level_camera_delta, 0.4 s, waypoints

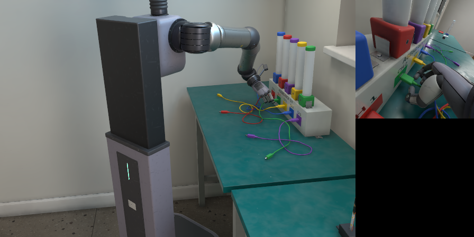R 402 616 1638, 52 85 5, 11 -1 -99, 11, tips 11 23 90, 14 55 92, 5 38 53, -8 36 47. Base. Camera 653, -2 38 92, 100 5 0

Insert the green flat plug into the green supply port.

R492500500500500500499t502501500i500500500m500499507r500498507 B500500500
